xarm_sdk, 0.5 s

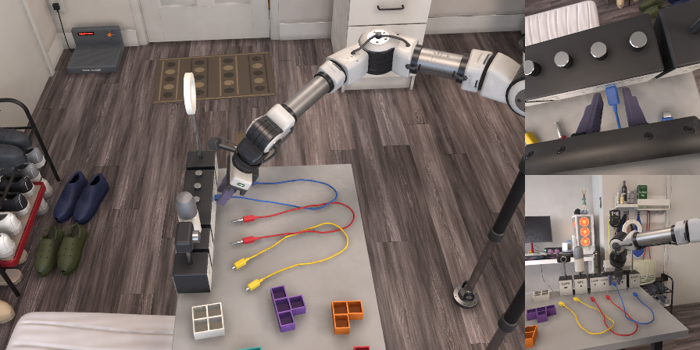R 923 194 851, 49 11 -87, 21 -98 0, 31. Camera 615 1029 1823, 16 -68 -72, -98 -20 -4
arm.set_servo_cartesian([923.0, 193.7, 850.9, -179.8, -29.8, 12.2])
arm.set_gripper_position(237)

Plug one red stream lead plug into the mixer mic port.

arm.set_servo_cartesian([898.8, 201.3, 877.4, -179.7, -29.8, 13.2])
arm.set_gripper_position(307)
